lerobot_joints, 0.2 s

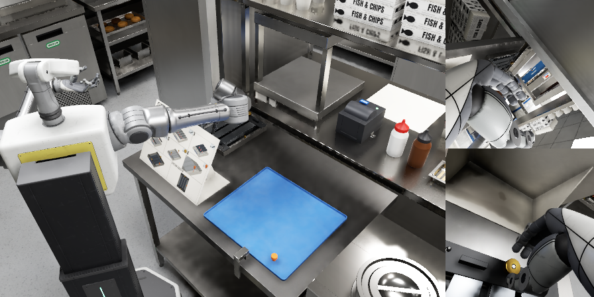R joints 19 81 -41 70 -57 85 55, 435 -544 938, 0 0 -100, -27 96 0, 33, tips 15 26 134, 25 75 135, 7 75 136, -11 44 71. L joints 47 17 -13 80 110 -69 119, 700 -57 1210, -7 -78 62, 2 63 78, 50, tips 13 -17 134, 26 -84 135, 7 -84 135, -11 -44 71. Torso joints 823. Base. Camera -1048 -313 2113, 75 -15 -65, -23 -97 -5
{"right_j1.pos": 18.7, "right_j2.pos": 80.7, "right_j3.pos": -40.6, "right_j4.pos": 69.8, "right_j5.pos": -57.0, "right_j6.pos": 85.0, "right_j7.pos": 55.5, "right_grip.pos": 32, "right_thumb_x.pos": 14.5, "right_thumb_y.pos": 25.8, "right_thumb_z.pos": 133.9, "right_index_x.pos": 25.3, "right_index_y.pos": 75.2, "right_index_z.pos": 135.4, "right_middle_x.pos": 6.6, "right_middle_y.pos": 74.7, "right_middle_z.pos": 135.7, "right_ring_x.pos": -10.6, "right_ring_y.pos": 43.8, "right_ring_z.pos": 71.3, "left_j1.pos": 47.0, "left_j2.pos": 16.6, "left_j3.pos": -13.3, "left_j4.pos": 80.0, "left_j5.pos": 110.4, "left_j6.pos": -69.4, "left_j7.pos": 118.7, "left_grip.pos": 48, "left_thumb_x.pos": 13.2, "left_thumb_y.pos": -17.4, "left_thumb_z.pos": 133.9, "left_index_x.pos": 25.8, "left_index_y.pos": -83.8, "left_index_z.pos": 135.4, "left_middle_x.pos": 7.0, "left_middle_y.pos": -84.0, "left_middle_z.pos": 134.9, "left_ring_x.pos": -10.6, "left_ring_y.pos": -43.7, "left_ring_z.pos": 70.9, "t1.pos": 823.0, "forward.pos": 0.0, "left.pos": 0.0, "turn_left.pos": 0.0}

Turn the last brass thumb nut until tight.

{"right_j1.pos": 19.5, "right_j2.pos": 79.3, "right_j3.pos": -41.6, "right_j4.pos": 68.5, "right_j5.pos": -58.4, "right_j6.pos": 84.7, "right_j7.pos": 55.4, "right_grip.pos": 16, "right_thumb_x.pos": 16.1, "right_thumb_y.pos": 35.1, "right_thumb_z.pos": 133.9, "right_index_x.pos": 25.3, "right_index_y.pos": 65.4, "right_index_z.pos": 135.5, "right_middle_x.pos": 6.6, "right_middle_y.pos": 65.0, "right_middle_z.pos": 135.1, "right_ring_x.pos": -10.6, "right_ring_y.pos": 43.7, "right_ring_z.pos": 71.5, "left_j1.pos": 47.0, "left_j2.pos": 16.6, "left_j3.pos": -13.3, "left_j4.pos": 80.0, "left_j5.pos": 110.4, "left_j6.pos": -69.4, "left_j7.pos": 118.8, "left_grip.pos": 48, "left_thumb_x.pos": 12.7, "left_thumb_y.pos": -17.7, "left_thumb_z.pos": 133.6, "left_index_x.pos": 25.8, "left_index_y.pos": -84.6, "left_index_z.pos": 135.4, "left_middle_x.pos": 6.9, "left_middle_y.pos": -84.8, "left_middle_z.pos": 134.8, "left_ring_x.pos": -10.6, "left_ring_y.pos": -43.9, "left_ring_z.pos": 70.6, "t1.pos": 823.0, "forward.pos": 0.0, "left.pos": -0.1, "turn_left.pos": 0.0}
